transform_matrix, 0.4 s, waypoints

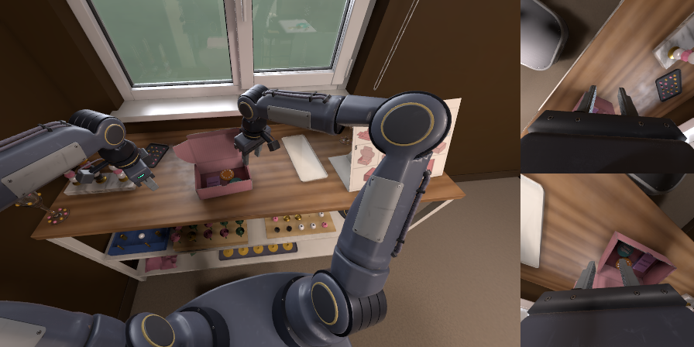R 507 -102 150, 15 5 -99, -51 86 -4, 44. L 470 221 162, 18 0 -98, 85 51 15, 40. Base. Head -14 50. Camera 47 -18 622, 62 -15 -77, -24 -97 0
right matrix: -0.845 -0.513 0.151 0.507 -0.512 0.858 0.045 -0.102 -0.152 -0.039 -0.988 0.150; gripper: 0.044
left matrix: -0.498 0.849 0.177 0.470 0.862 0.506 -0.002 0.221 -0.091 0.151 -0.984 0.162; gripper: 0.040
base: 0.000 0.000 0.000
head: -0.243 0.874

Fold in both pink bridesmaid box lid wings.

right matrix: -0.657 -0.745 0.113 0.520 -0.742 0.666 0.079 -0.157 -0.134 -0.032 -0.990 0.160
left matrix: -0.494 0.851 0.175 0.472 0.864 0.503 -0.007 0.221 -0.094 0.148 -0.984 0.162
